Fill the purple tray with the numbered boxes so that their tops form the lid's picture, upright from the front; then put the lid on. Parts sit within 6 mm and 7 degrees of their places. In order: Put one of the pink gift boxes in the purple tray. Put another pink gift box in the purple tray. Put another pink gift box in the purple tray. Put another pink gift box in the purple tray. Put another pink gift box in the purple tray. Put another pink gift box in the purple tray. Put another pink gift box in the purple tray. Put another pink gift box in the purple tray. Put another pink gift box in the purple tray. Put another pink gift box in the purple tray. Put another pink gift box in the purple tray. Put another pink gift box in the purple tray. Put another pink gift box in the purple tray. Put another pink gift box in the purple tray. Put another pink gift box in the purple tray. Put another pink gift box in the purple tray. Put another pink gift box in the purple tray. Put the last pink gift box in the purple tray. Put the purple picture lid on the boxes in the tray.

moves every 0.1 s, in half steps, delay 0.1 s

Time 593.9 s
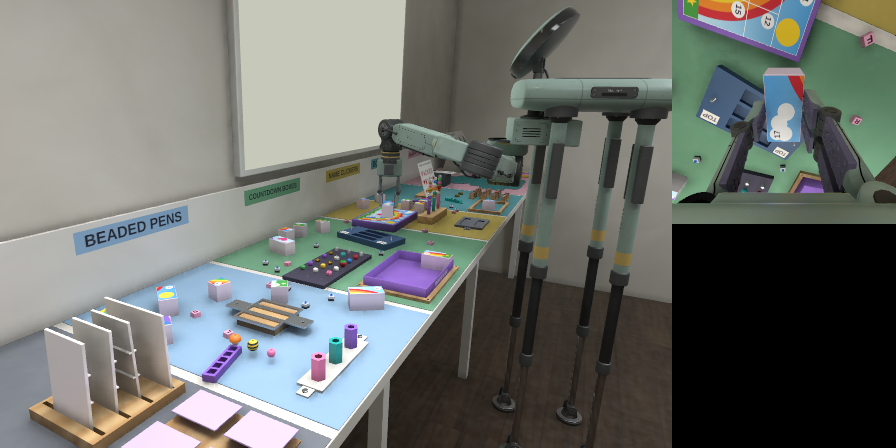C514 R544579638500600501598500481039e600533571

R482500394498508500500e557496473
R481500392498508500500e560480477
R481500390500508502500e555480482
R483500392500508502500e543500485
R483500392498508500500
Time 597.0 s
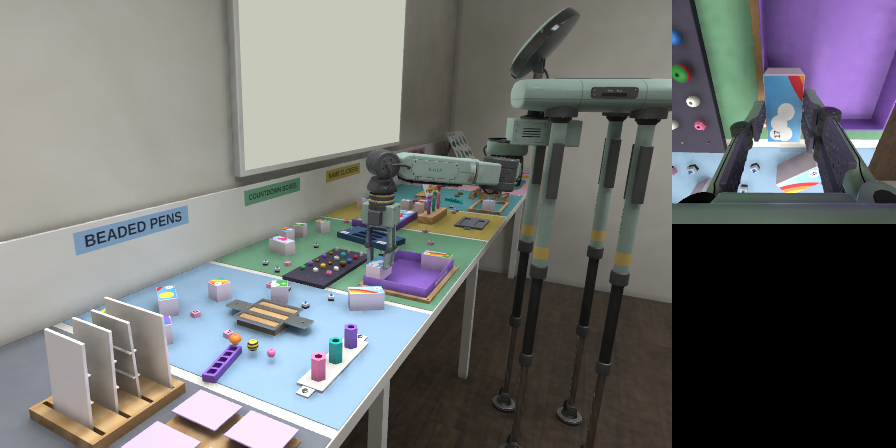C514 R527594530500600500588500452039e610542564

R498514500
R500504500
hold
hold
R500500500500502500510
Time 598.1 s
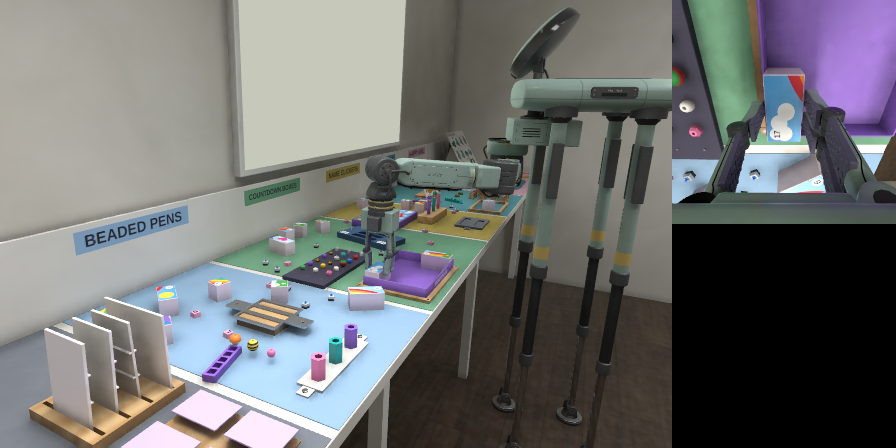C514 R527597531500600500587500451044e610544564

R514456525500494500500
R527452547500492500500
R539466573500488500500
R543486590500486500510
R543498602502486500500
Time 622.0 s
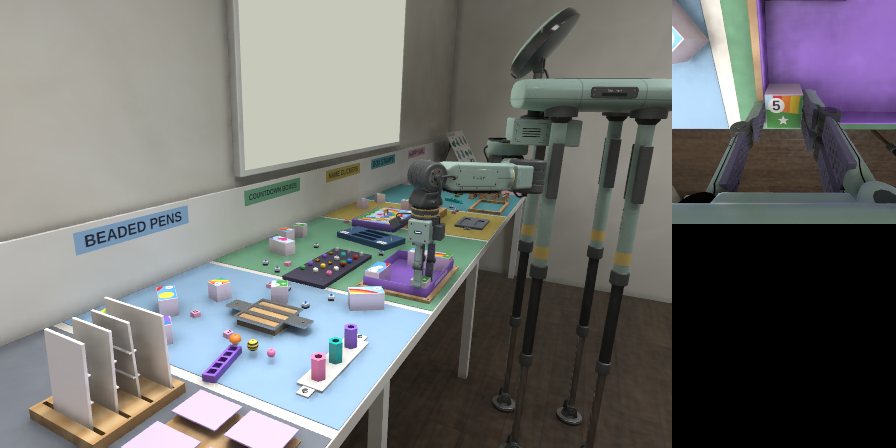C514 R551597512500600500548500587039e628543559

hold
R500490500
R500476502
R502462514
R506450539500498500500
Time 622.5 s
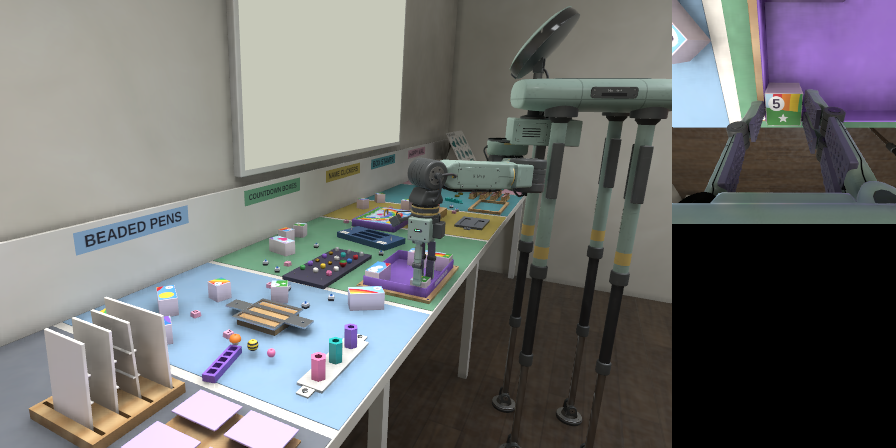C514 R551595512500600500548500587044e628542559

R512454567500496500500
R512476591500496500500
R511492607502496500510e552500494
R510500615502496500500e541502496
R509502613502496498500e531500499
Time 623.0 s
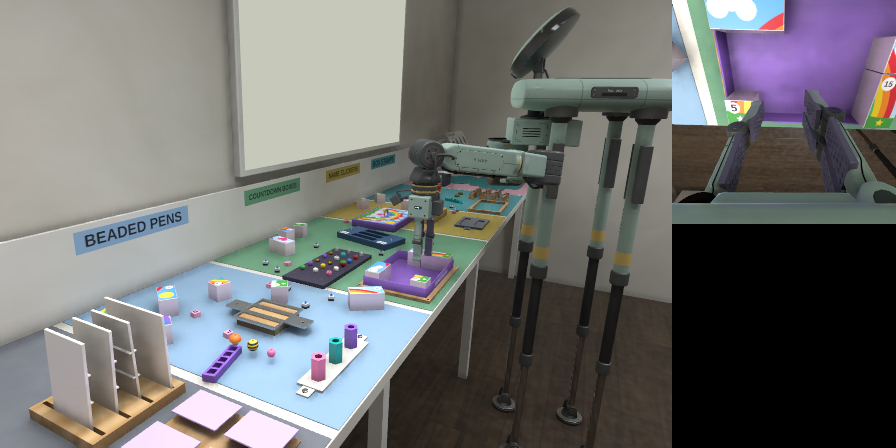C514 R553586531500600499546501589045e639537558

R505500612502496498500e518502499
R502500614502496500500e510498500
R503502612502496500500
R500500613
R498500613502496498500
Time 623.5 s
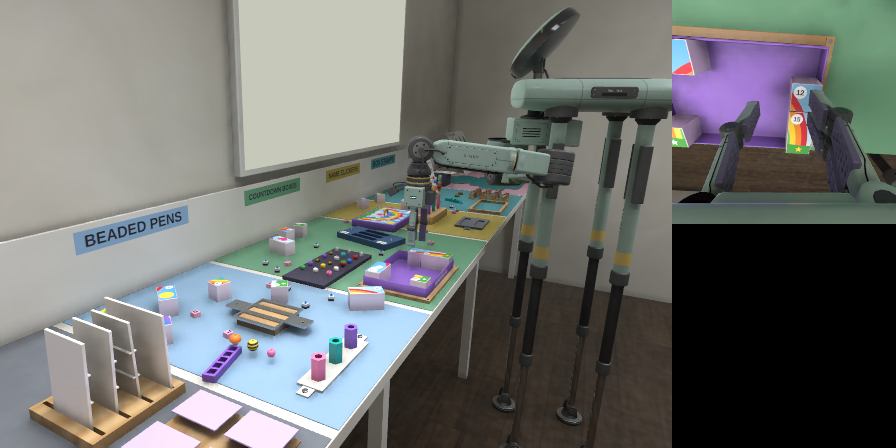C514 R555587562500600499543501590054e644536558

R496502613502496498500
R496500613502496500500
R498500613502496500500
R499500611
R498500613502496500500
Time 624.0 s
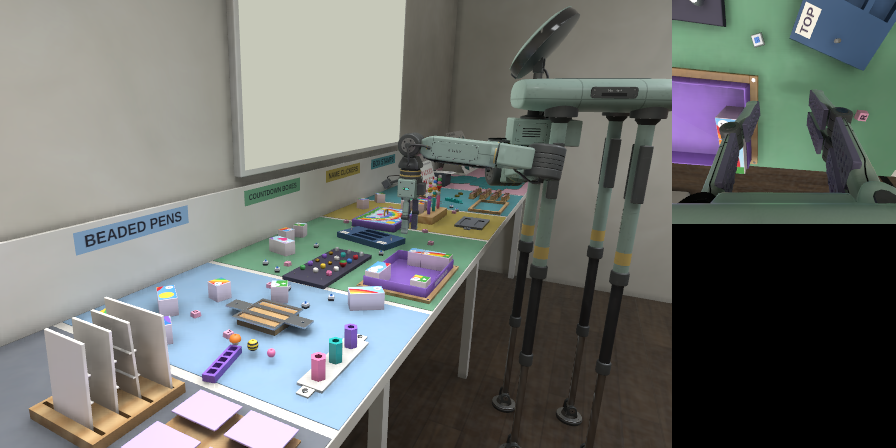C514 R554587593500600499539501592054e637533559

R498500613
R500500613502496500500
R503500610
R503500612502496498500
R505500612
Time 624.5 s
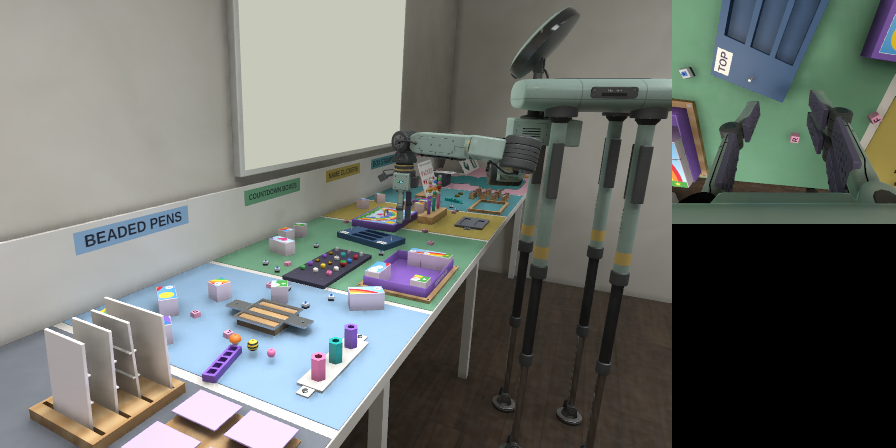C514 R554587623500600499536501593054e621528563

R509500609502496500500
R511500613
R514500614502496500500e419486552
R515500612
R519500610500496500500e421488564
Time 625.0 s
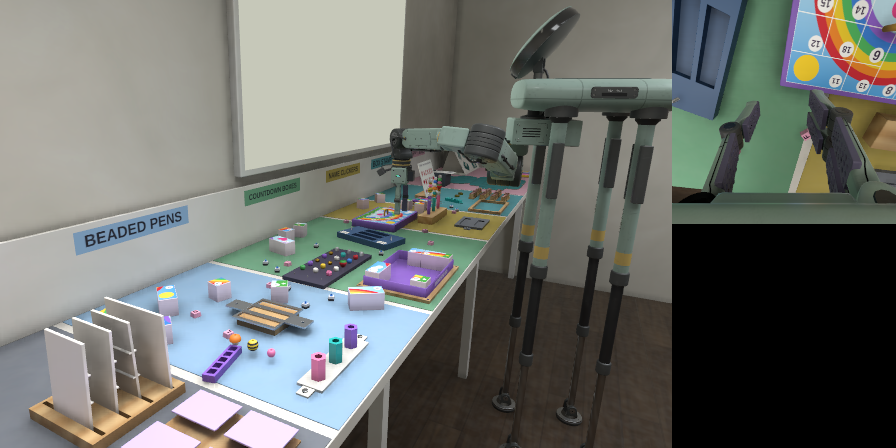C514 R556587654500600500533500594054e599522575

R524500607e416512568
R527500610502496500500e419514574
R530500604502496500500e433498580
R536500603502496500500
R540500606e441502594
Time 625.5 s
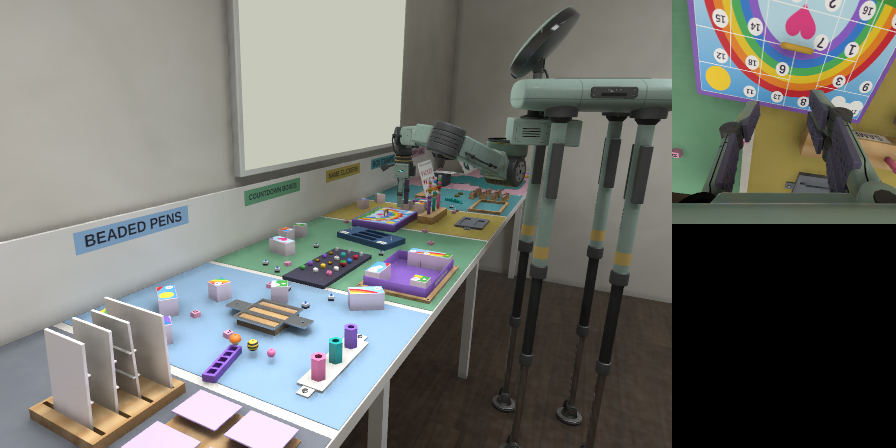C514 R563587684500600499530501596054e578522595

R545500602502496500500e442518596
R549500601e452510602
R553500598500496500500e463494604
R560500596
R558502584502496500500
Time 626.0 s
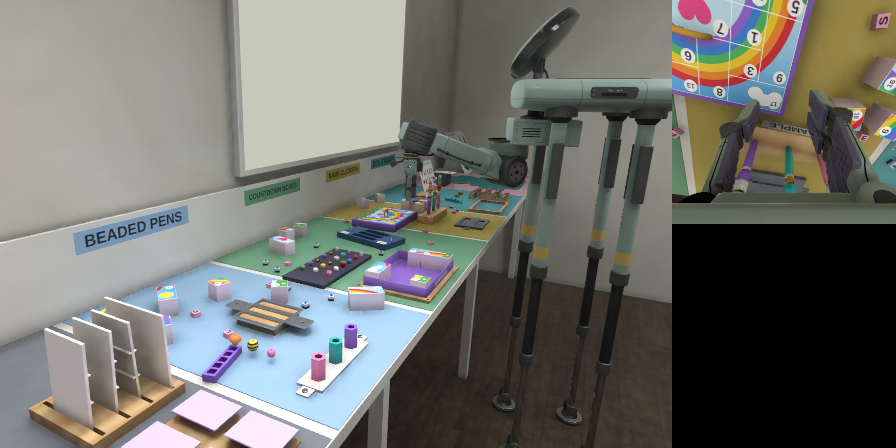C514 R576587712500600499526501596054e563522623

R555506574e482514586
R542510555502498500500e482534566
R527510535502498498500e489526543
R514508516
R505502505
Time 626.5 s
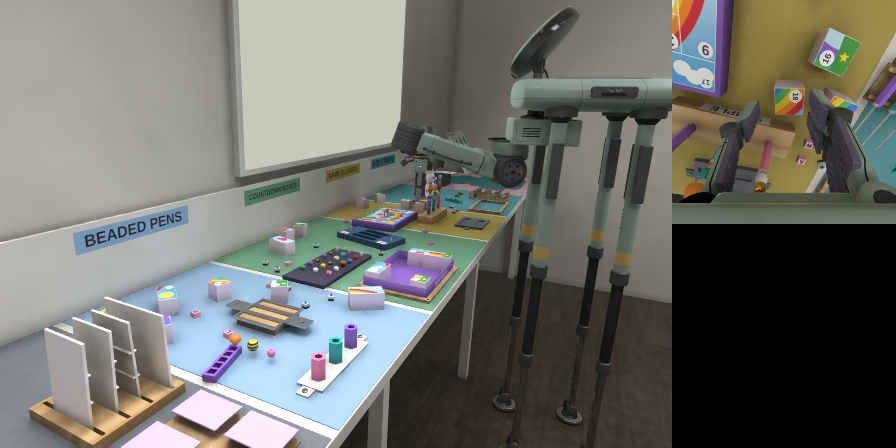C514 R588589729500600500524500597054e559524644

R500500500500500500500
hold
R500500500
R500508502
R495520503
R495530503
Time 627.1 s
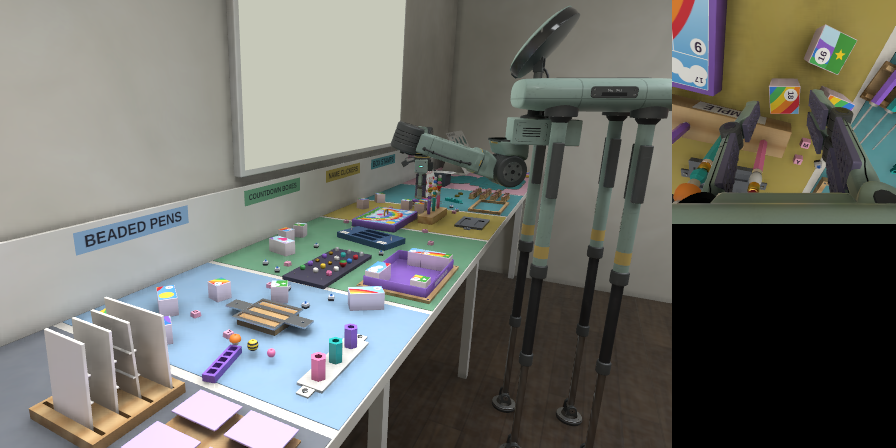C514 R589590730500600500523500597054e559525645

R498536502
R500532500
R500522500
R500512500
hold
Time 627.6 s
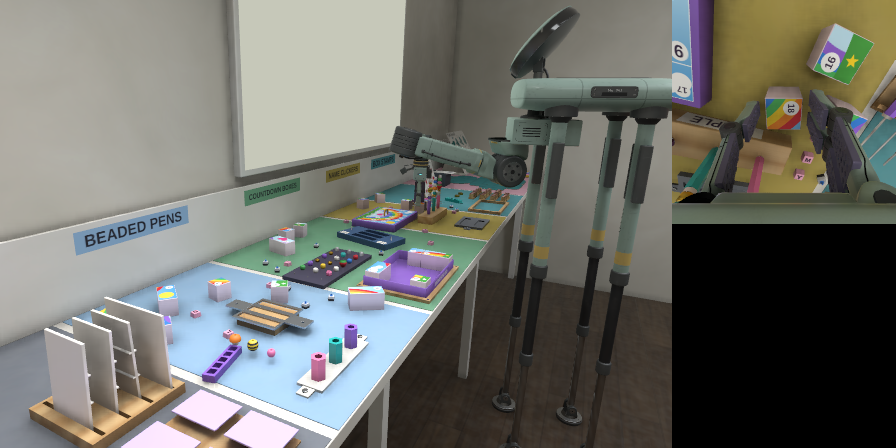C514 R588597731500600500523500597054e558528646

hold
R500500500500502500482
hold
R500500500500500500500
hold
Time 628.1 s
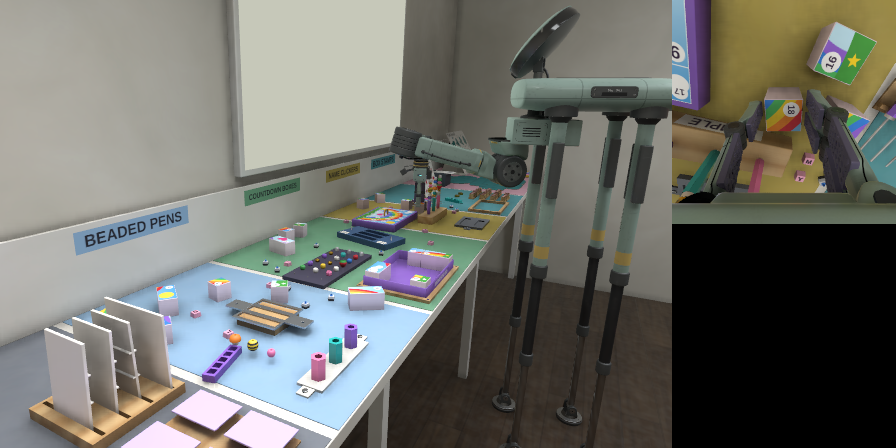C514 R588598731500600500524500597044e558528646

hold
hold
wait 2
R500486500
R500466500
R497442493500498500500
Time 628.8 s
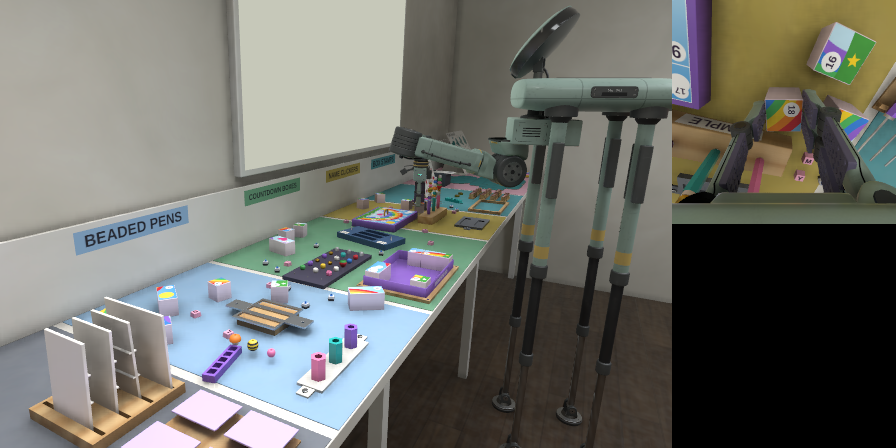C514 R588597731500600500524500597039e558528646

R491428480500494500500
R481428452500484500500
R469444426498478500500e515482415
R464470409498476500500
R461492399498478500500
